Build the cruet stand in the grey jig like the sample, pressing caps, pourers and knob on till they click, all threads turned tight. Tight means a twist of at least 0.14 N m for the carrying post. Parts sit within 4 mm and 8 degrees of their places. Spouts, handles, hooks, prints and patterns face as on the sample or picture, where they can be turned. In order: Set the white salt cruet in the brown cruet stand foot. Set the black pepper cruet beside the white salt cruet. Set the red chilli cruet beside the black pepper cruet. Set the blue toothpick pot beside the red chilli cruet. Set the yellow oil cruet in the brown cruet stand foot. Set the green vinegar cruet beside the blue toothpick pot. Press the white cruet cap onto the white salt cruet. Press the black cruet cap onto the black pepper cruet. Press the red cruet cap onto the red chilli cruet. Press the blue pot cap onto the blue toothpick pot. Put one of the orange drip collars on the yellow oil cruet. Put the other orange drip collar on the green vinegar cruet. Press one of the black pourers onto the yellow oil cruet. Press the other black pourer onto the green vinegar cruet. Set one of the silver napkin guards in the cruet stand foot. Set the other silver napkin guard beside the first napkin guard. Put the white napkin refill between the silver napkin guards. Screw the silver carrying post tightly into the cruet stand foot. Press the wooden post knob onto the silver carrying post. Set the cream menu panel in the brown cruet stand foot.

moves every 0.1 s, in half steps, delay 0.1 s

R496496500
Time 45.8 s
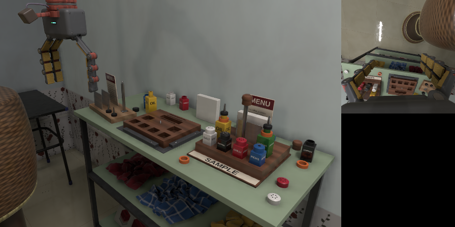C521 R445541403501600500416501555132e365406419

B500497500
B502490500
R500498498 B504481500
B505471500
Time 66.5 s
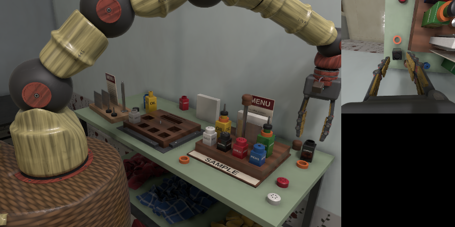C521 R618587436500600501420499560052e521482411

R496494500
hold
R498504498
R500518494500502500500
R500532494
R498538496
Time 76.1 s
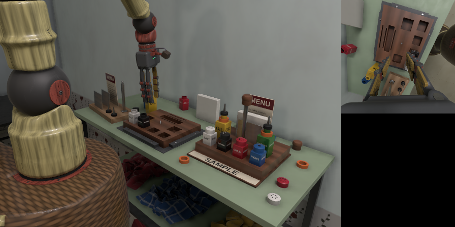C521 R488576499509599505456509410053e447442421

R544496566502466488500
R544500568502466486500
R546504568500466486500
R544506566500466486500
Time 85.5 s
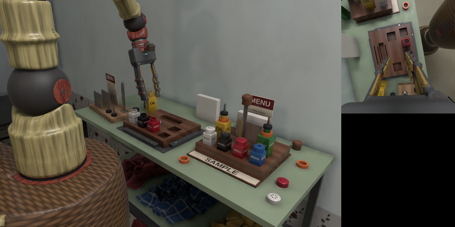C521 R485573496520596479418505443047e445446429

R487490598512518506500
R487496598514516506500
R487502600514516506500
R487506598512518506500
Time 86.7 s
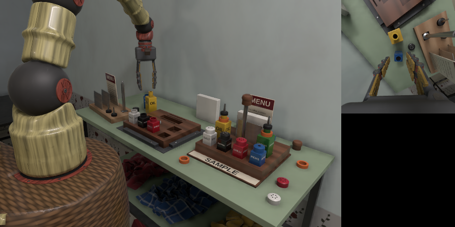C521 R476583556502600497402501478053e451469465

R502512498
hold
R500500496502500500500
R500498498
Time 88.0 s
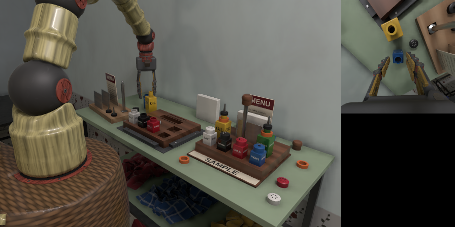C521 R476596558500600500402500482053e453475469

R500504496
hold
hold
hold
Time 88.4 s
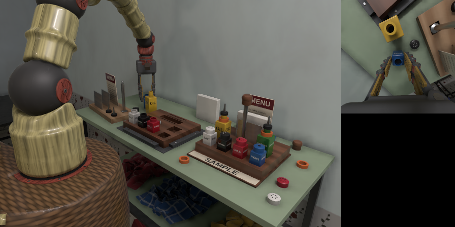C521 R476597558500600500402500482037e453475469

hold
R502476496500498500500
R502454494500494500496
R502426490502490500500
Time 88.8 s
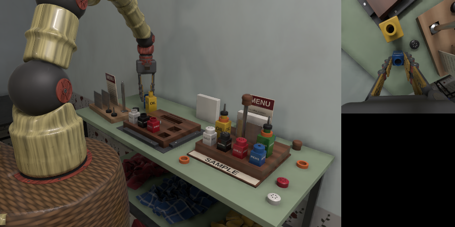C521 R476596558500600500402500481034e453475469

R505412480500488500500
R509400466500488500500
R512402450500488500500
R516410437500486500500
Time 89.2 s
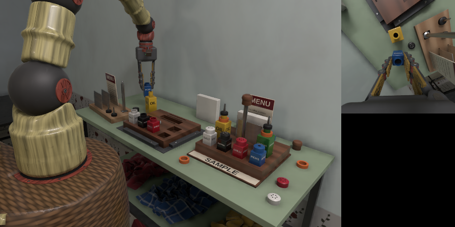C521 R477579554500600501404500473034e451465461

R519422423498486500500
R523438411498486500500
R525450403498486500500
R526464397498486500500
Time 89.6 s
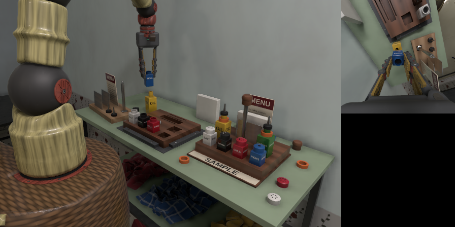C521 R480563539500600502407501463034e450452445

R526474395498486500500
R526486391498486500500
R528494391498486500500
R528506391498486500500
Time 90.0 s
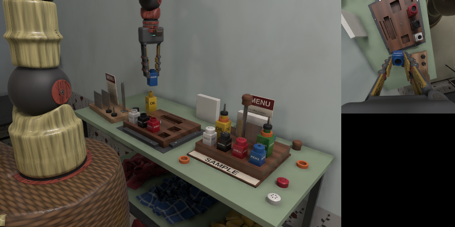C521 R486557517500600502411501454034e448443428

R528512391496486500500
R526520393498486500500
R526528395498486500500
R525536399498486500500
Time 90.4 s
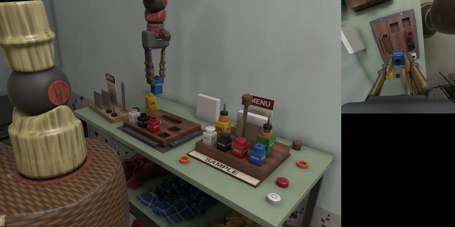C521 R491560494500600501417501445034e446440414

R525542401498486500500
R523554407498486500500
R519562415498486498500
R514566434498488498500
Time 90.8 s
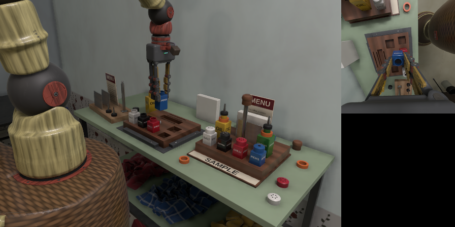C521 R497572471499600501424500435034e446440405

R510562456498490498500
R507548476500494500500
R502530488500496500500
R500512496
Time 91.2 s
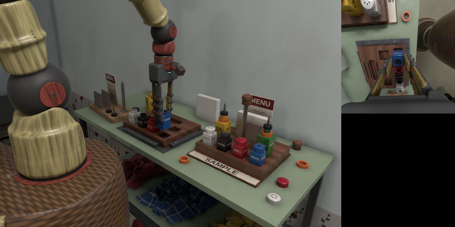C521 R499583464500600500428500431034e449442407

hold
R498496498
hold
hold
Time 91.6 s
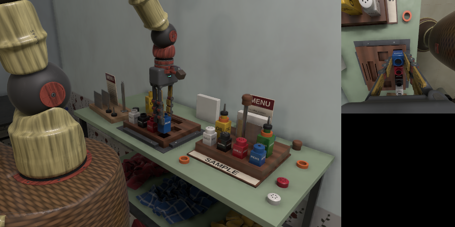C521 R499585463500600500428500430034e449442408

hold
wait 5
R500510498
R500522500
R500528500
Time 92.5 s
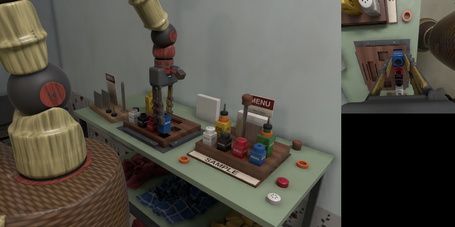C521 R499586463500600500428500430034e450443408

R500528500
R498524498
R498516496
R500506496
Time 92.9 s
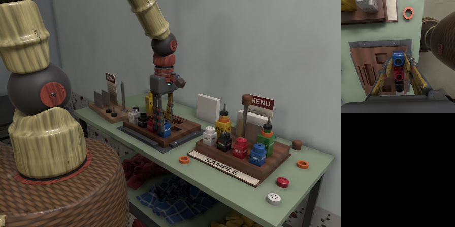C521 R499593464500600500428500430034e453445412

hold
hold
R500496500500500500512
hold
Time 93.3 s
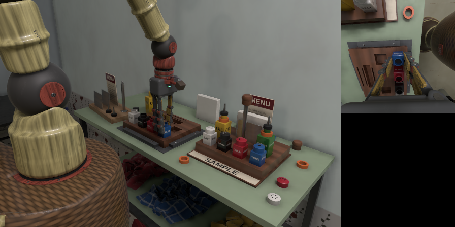C521 R499594464500600500428500430034e453445412

R500498498
hold
hold
hold
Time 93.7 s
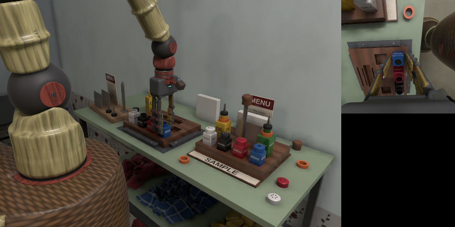C521 R499594464500600500428500430046e454446413

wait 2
R500474498
R498452502
R493438518500502500500
R489438540500506500500
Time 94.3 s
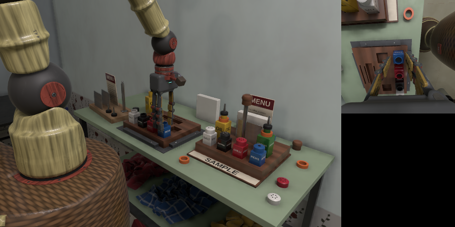C521 R499589464500600500428500430046e451444410

R486442572500508500500
R481454593500510500512
R478468605500510500500
R476476607500510500500
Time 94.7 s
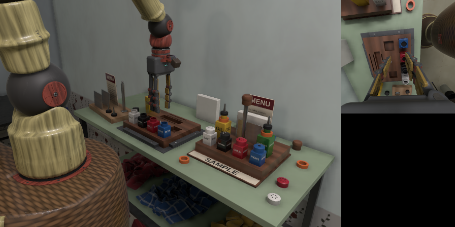C521 R496577478501600500425501434046e449442412

R474482605500508502500
R476486605502508502500
R476490607502510500500
R476494607502510500500
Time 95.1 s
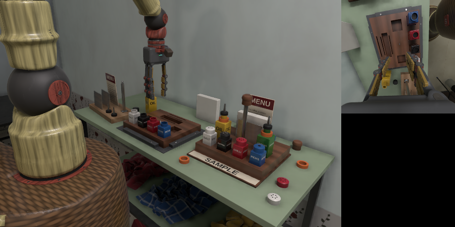C521 R491574502500600499420500440055e451445425

R476498609502508500500
R476504605502508500500
R479508593504508500500
R483510575504508500500
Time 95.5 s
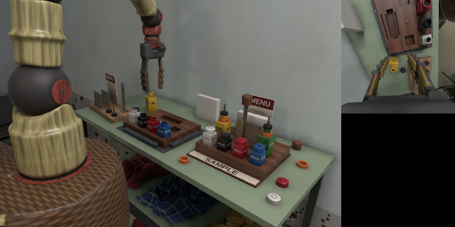C521 R485574525501600499416500445058e452452441

R490510548
R495510526502502502500
R500506510
R500500502502502500500
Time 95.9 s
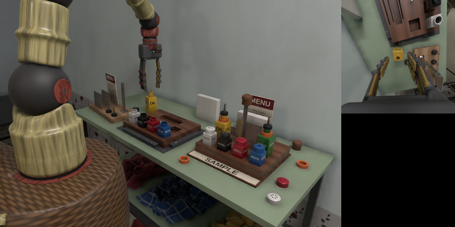C521 R482577538500600499414499449058e453457451

R500498498
hold
hold
hold
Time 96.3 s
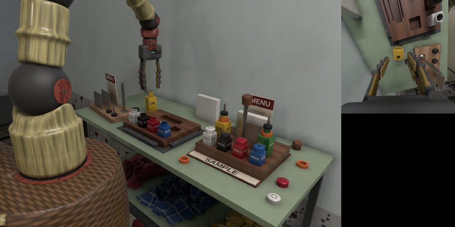C521 R482577538500600500414500449058e453457451

R500510496
R498526496502498500500
R496540496
R496544498
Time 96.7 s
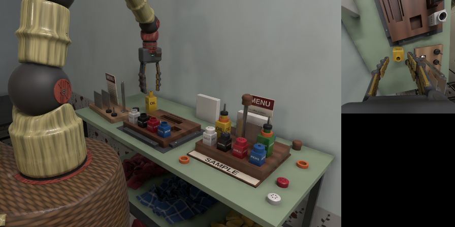C521 R482581538500600500414500449058e453458452

R498544496
R500538496500500500479
R502526496
R500514496
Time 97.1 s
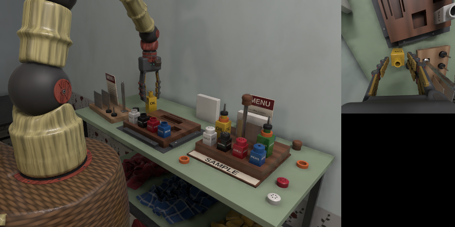C521 R482591538500600500414500449058e454462455

R500504496
hold
hold
hold
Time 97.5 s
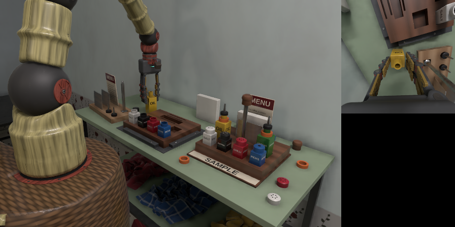C521 R482592538500600500414500449046e454463456

hold
R500480494500498500500
R500462488500494500500
R501444472502490500495
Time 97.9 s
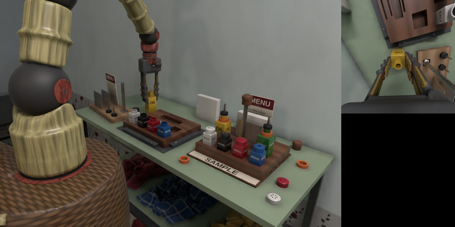C521 R482589538500600500415500447040e454461454

R500438450502488500500
R500442430500488500500
R501456416498486500500
R501472410498486500500
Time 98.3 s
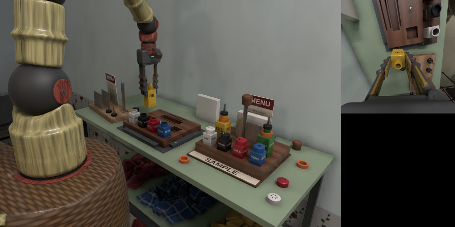C521 R482579526500600501420501440040e452454444

R499484410498486500500
R499498418498486500500
R500508432498488502500
R502512456
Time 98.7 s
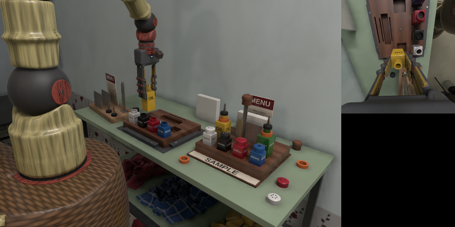C521 R481577509500600501427501432040e449447430

R501512476498496500500
R500508488
hold
hold
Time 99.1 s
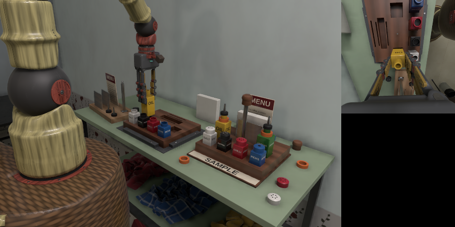C521 R481580504500600500429500430040e449446428

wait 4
R500496498
hold
hold
R500508498
